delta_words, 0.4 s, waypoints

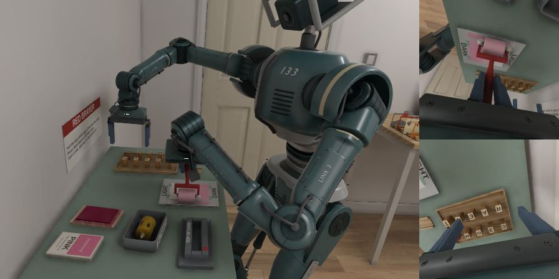R -248 411 971, 0 100 0, -100 0 4, 110. L -33 395 765, 0 80 60, -100 1 -1, 18. Base. Camera 520, 3 37 93, 100 -7 0

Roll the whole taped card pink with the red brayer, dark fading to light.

R down 1 tipaway 0 L left 32 down 11 away 11 tipaway 4 close 18 B500500500
